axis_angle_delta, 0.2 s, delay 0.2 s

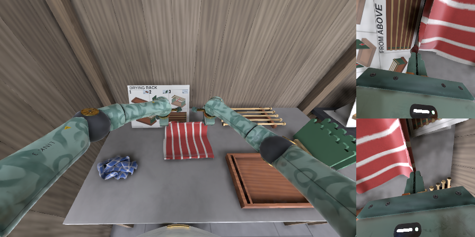R 651 -167 126, 41 2 -91, 91 3 41, 2. L 645 80 130, 42 3 -91, -91 -3 -42, 2. Base. Head 0 44. Camera 120 0 665, 72 0 -70, 0 -100 0

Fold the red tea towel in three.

right position: -8.8 -0.3 -3.2; rotation: -0.05 1.00 0.01 11.8; gripper: 0.0
left position: -8.7 -0.4 -3.2; rotation: -0.05 1.00 0.00 11.2; gripper: 0.0
base: 0.0 0.0 0.0
